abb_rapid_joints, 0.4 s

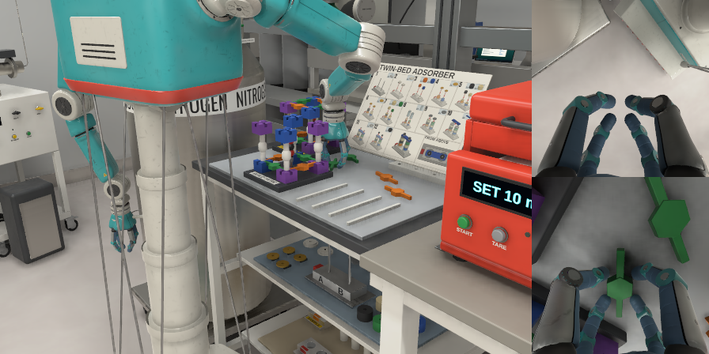R joints 55 36 -82 75 -111 64 -17, 464 -216 883, 0 0 -100, -33 -94 0, 39, tips 0 -26 123, 26 0 123, 0 26 123, -26 0 123. L joints -2 29 -71 50 -160 24 -36, 82 341 592, 0 0 -100, 0 -100 0, 20, tips 0 17 123, 17 0 123, 0 -17 123, -17 0 123. Torso joints 650. Base. Camera -755 -1005 1361, 71 62 -34, 64 -76 -4
T_ROB_R: MoveAbsJ [55.0,36.1,-82.0,74.5,-111.0,63.5,-17.4], vmax, fine, tool0;
T_ROB_R: g_MoveTo 39.1;
T_ROB_R: Set_thumb [0.0,-26.3,123.2];
T_ROB_R: Set_index [26.5,0.0,123.5];
T_ROB_R: Set_middle [0.0,26.1,123.4];
T_ROB_R: Set_ring [-26.1,0.0,123.5];
T_ROB_L: MoveAbsJ [-1.5,28.7,-70.6,50.2,-160.1,23.7,-35.9], vmax, fine, tool0;
T_ROB_L: g_MoveTo 19.9;
T_ROB_L: Set_thumb [0.0,16.8,123.1];
T_ROB_L: Set_index [16.8,0.0,123.2];
T_ROB_L: Set_middle [0.0,-16.5,123.2];
T_ROB_L: Set_ring [-16.8,0.0,123.2];
Set_torso [649.8];
Set_base [0.0,0.0,0.0];

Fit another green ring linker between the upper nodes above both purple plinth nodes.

T_ROB_R: MoveAbsJ [55.0,36.3,-81.9,74.7,-111.0,63.6,-17.4], vmax, fine, tool0;
T_ROB_R: g_MoveTo 16.2;
T_ROB_R: Set_thumb [0.0,-14.0,119.8];
T_ROB_R: Set_index [9.7,0.0,117.9];
T_ROB_R: Set_middle [0.0,9.6,117.6];
T_ROB_R: Set_ring [-9.4,0.0,117.9];
T_ROB_L: Set_thumb [0.0,16.9,123.1];
T_ROB_L: Set_index [17.1,0.0,123.3];
T_ROB_L: Set_middle [0.0,-16.4,123.5];
T_ROB_L: Set_ring [-17.1,0.0,123.3];
Set_base [-0.1,0.0,0.0];
